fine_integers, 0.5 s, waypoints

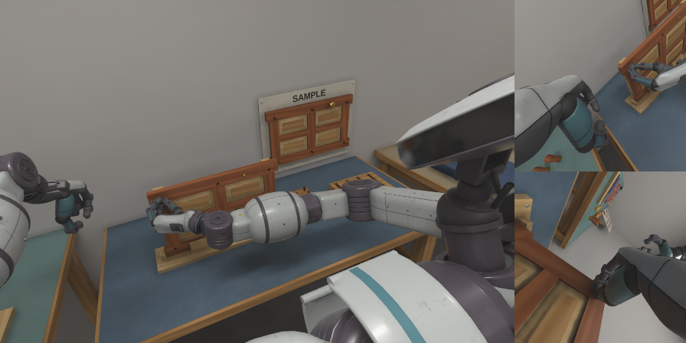R 789 413 1067, 99 9 10, -8 100 -1, 0, tips 21 49 154, 34 66 155, 9 66 154. L 699 618 1134, 1 0 -100, -96 29 -1, 12, tips 24 -36 133, 26 -81 135, 9 -55 93. Base. Camera -65 370 1610, 82 -28 -50, -37 -93 -9
78893,41263,106706,-714,14693,608,0,2130,4880,15365,3375,6560,15473,917,6611,15441,69948,61838,113351,-18664,25169,-22,1153,2373,-3570,13311,2599,-8072,13507,860,-5455,9282,0,0,0

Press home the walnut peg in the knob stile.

78911,41282,106707,-720,14697,614,2027,2131,3765,15308,3482,7969,15472,914,7900,15432,69955,61854,113345,-18664,25170,-23,1132,2380,-3579,13311,2535,-8072,13490,860,-5459,9297,16,3,-2
